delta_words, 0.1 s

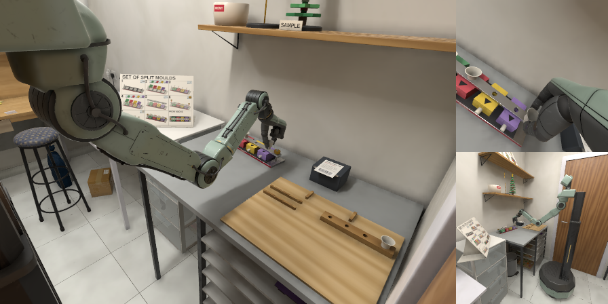R 207 490 993, 4 100 3, 76 -5 64, 8, tips 19 37 149, 21 74 150, 8 54 75, -14 52 67. Base. Camera 594, 2 48 88, 100 -3 0

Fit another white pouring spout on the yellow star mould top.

R left 27 up 1 away 53 tipaway 0 close 8t501508498i502493498m500500500r500500500 B500500500
